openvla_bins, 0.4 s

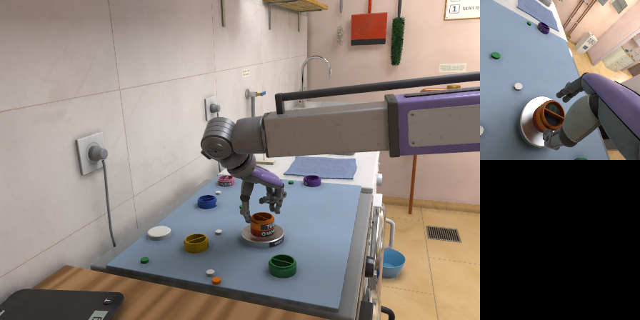R 52 122 909, 5 96 29, 83 -20 53, 63, tips 15 8 122, 24 86 123, 6 86 123, -9 31 75, -19 32 69. Base. Camera 1307, -4 -96 -28

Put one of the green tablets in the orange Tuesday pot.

128 119 125 128 128 128 173 128 128 128 128 128 128 128 128 128 128 128 129 128 128 129 128 128 128
